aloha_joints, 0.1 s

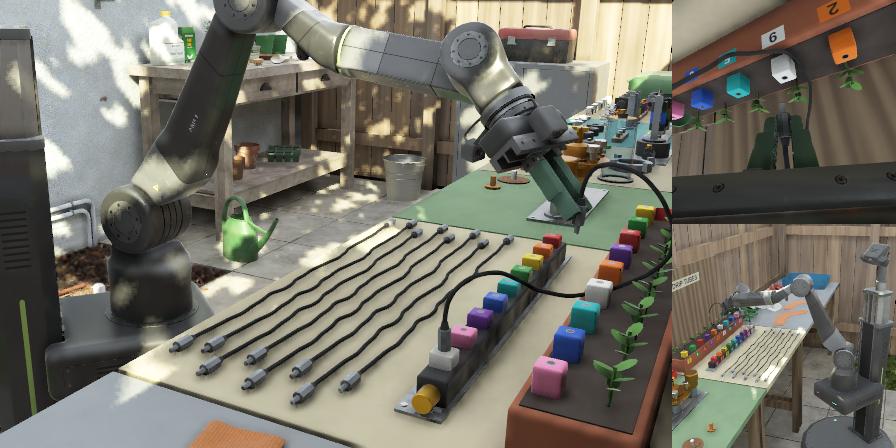R joints 49 39 59 -25 42 39, 448 -637 183, 22 -68 -70, 96 27 3, 13. Torso joints 265. Base. Camera -136 -1300 405, 38 88 -28, 92 -39 1
[0.859, 0.684, 1.021, -0.440, 0.728, 0.675, 0.11, 0.265, 0.000, 0.000, 0.000]

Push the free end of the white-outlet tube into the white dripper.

[0.871, 0.745, 1.047, -0.545, 0.590, 0.730, 0.00, 0.265, 0.000, 0.000, 0.000]
